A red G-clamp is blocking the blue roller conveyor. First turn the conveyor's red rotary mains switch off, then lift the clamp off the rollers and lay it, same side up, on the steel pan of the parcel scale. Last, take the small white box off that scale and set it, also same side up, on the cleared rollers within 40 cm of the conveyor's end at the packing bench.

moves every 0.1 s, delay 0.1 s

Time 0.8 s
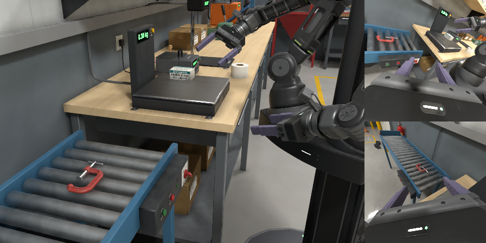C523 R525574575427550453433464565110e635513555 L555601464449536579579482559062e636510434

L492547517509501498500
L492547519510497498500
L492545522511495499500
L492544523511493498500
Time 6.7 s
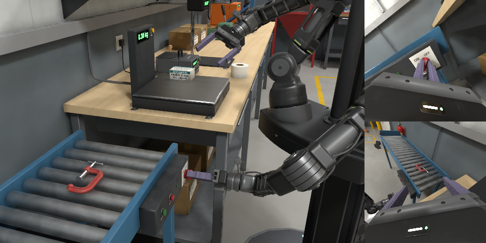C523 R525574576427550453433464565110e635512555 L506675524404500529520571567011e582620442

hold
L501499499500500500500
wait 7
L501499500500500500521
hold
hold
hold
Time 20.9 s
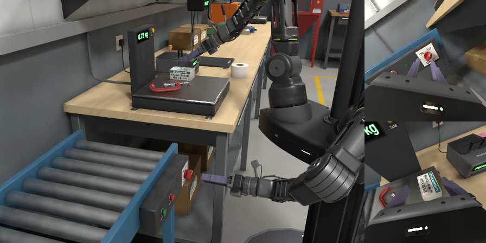C523 R509595661424558530538502593102e590505580 L520673514408507540533568565032e591614423

R499509506503492502500
R498508503
R500503501500499501500
hold
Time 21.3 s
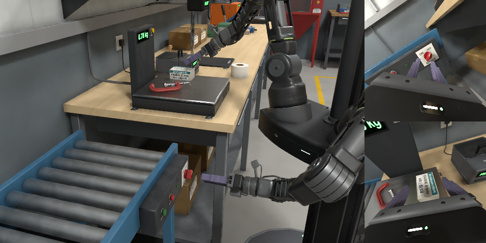C523 R508599663421556525531501595102e585507584 L520673514408507540533568565032e591614423

hold
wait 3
R500499499
hold
hold
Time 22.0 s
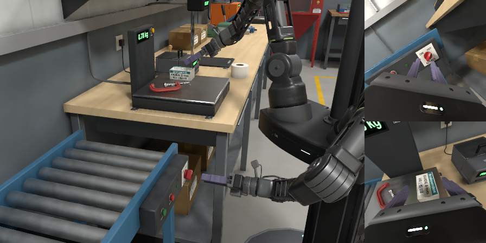C523 R508599663421556525531501595102e584507584 L520673514408507539533568565032e591614423

hold
R495509501
R487519503501499500500
R482525505
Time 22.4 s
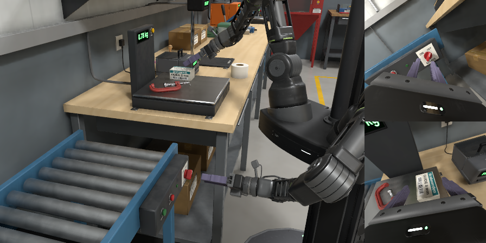C523 R505603664421556525530501595102e581509587 L520673514408507539533568565032e591614423

R482526505
R485524504
R488520504501500500500
R491516502
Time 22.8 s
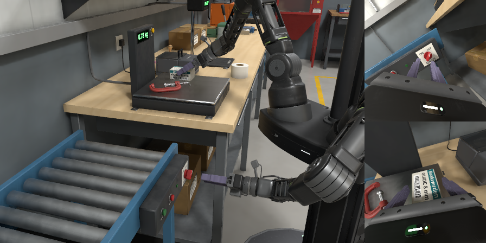C523 R497614666421556524529500596102e571516594 L520673514408507540533568565032e591614423

R494511501
R497505500
R500501500
hold
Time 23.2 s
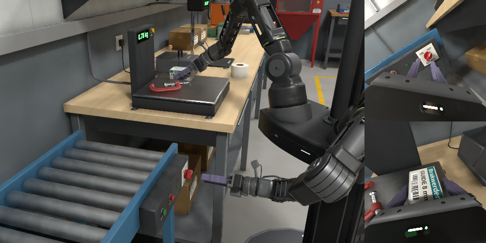C523 R495618667421556525529500596102e568518596 L520673514408507540533568565032e591614423

R502499500500500500460
R501498499500500500460
R501498499500500500460
hold
R501499500
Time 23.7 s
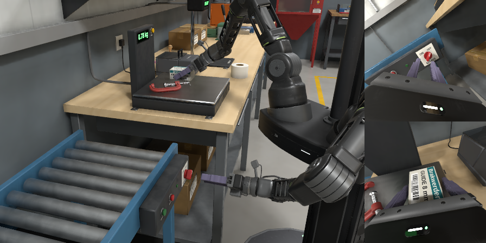C523 R495617667421556525529499596098e568518595 L520673514408507539533568565032e591614423

R501499500500500500460
R501499500500500500460
R501499499500500500460
R501497499500500500490
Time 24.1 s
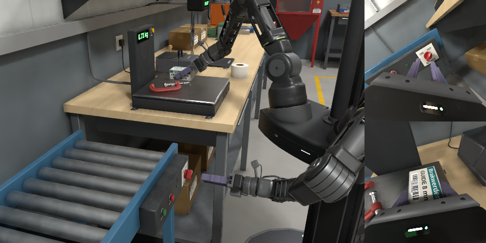C523 R495618667421556525529500596075e568518595 L520673514408507540533568565032e591614423

R501488500500500500490
R501477500500500501490
R502470499
R502469499
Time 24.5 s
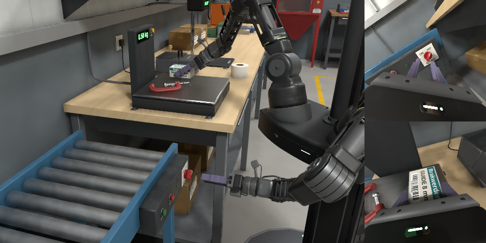C523 R495612667421556525529500596075e572514592 L520673514408507540533568565032e591614423

R501479500
hold
hold
hold
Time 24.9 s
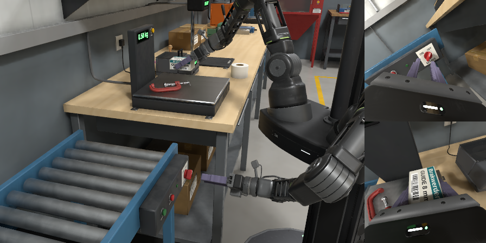C523 R495605667421556524529500596075e575513591 L520673514408507539533568565032e591614423

hold
hold
hold
R495489487500496500500
R489480474500491500500
